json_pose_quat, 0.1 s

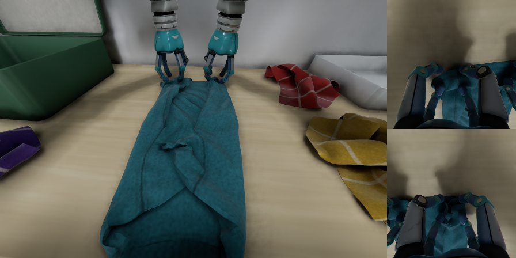R 617 -26 828, 13 11 -99, -70 -69 -16, 42, tips 0 -28 123, 27 0 123, 0 28 123, -27 0 123. L 607 111 826, 2 -6 -100, 71 -70 5, 44, tips 0 29 123, 29 0 123, 0 -28 123, -28 0 123. Base. Head 5 42. Camera 161 7 1000, 74 7 -67, 9 -100 0
{"right": {"position": [0.617, -0.026, 0.828], "rotation": [0.073, -0.919, 0.386, -0.038], "gripper": 0.042, "thumb": [0.000, -0.028, 0.123], "index": [0.027, 0.000, 0.123], "middle": [0.000, 0.028, 0.123], "ring": [-0.027, 0.000, 0.123]}, "left": {"position": [0.607, 0.111, 0.826], "rotation": [0.032, 0.923, 0.384, -0.005], "gripper": 0.044, "thumb": [0.000, 0.029, 0.123], "index": [0.029, 0.000, 0.123], "middle": [0.000, -0.028, 0.123], "ring": [-0.028, 0.000, 0.123]}, "base": [0.000, 0.000, 0.000], "head": [0.089, 0.732]}

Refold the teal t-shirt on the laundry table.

{"right": {"position": [0.617, -0.026, 0.819], "thumb": [0.000, -0.028, 0.124], "index": [0.028, 0.000, 0.123], "ring": [-0.028, 0.000, 0.123]}, "left": {"position": [0.607, 0.110, 0.817], "rotation": [0.032, 0.923, 0.384, -0.004], "index": [0.028, 0.000, 0.123], "middle": [0.000, -0.029, 0.123], "ring": [-0.029, 0.000, 0.123]}, "head": [0.088, 0.730]}
